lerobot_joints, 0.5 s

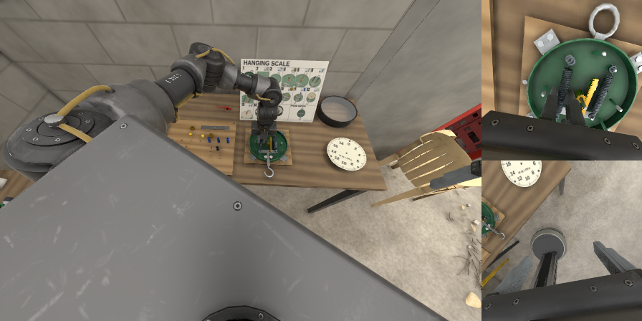R joints -32 146 36 127 -53 28 170, 422 -301 408, 0 0 -100, 0 -100 0, 110. L joints 74 22 -107 76 -65 -9 -5, 542 209 41, 1 0 -100, 52 -86 0, 15. Torso joints 897. Base. Head 34 63. Camera 102 35 724, 37 26 -89, 56 -83 0
{"right_j1.pos": -31.9, "right_j2.pos": 145.5, "right_j3.pos": 36.3, "right_j4.pos": 127.4, "right_j5.pos": -52.5, "right_j6.pos": 28.0, "right_j7.pos": 170.0, "right_grip.pos": 100, "left_j1.pos": 74.4, "left_j2.pos": 22.4, "left_j3.pos": -106.6, "left_j4.pos": 76.5, "left_j5.pos": -64.8, "left_j6.pos": -9.3, "left_j7.pos": -4.7, "left_grip.pos": 13, "t1.pos": 896.9, "forward.pos": 0.0, "left.pos": 0.0, "turn_left.pos": 0.0, "pan.pos": 34.3, "tilt.pos": 63.1}

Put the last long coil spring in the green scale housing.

{"right_j1.pos": -31.8, "right_j2.pos": 145.6, "right_j3.pos": 36.3, "right_j4.pos": 127.4, "right_j5.pos": -52.5, "right_j6.pos": 28.2, "right_j7.pos": 170.0, "right_grip.pos": 100, "left_j1.pos": 73.9, "left_j2.pos": 21.6, "left_j3.pos": -109.0, "left_j4.pos": 75.0, "left_j5.pos": -62.2, "left_j6.pos": -8.6, "left_j7.pos": -5.0, "left_grip.pos": 0, "t1.pos": 896.4, "forward.pos": -0.1, "left.pos": 0.0, "turn_left.pos": 0.0, "pan.pos": 34.3, "tilt.pos": 63.0}
